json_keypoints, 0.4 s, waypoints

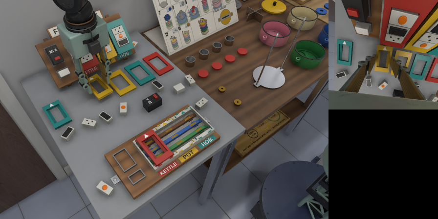R 614 -775 49, 0 -1 -100, -100 -6 0, 58. Base. Camera 829 -112 747, -38 -48 -79, -80 61 1
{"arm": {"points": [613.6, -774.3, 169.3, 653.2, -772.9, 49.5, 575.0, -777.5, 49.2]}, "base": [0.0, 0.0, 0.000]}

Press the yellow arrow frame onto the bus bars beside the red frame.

{"arm": {"points": [575.3, -624.5, 208.9, 609.7, -624.0, 88.8, 540.5, -625.9, 88.9]}, "base": [-0.1, -0.1, 0.000]}
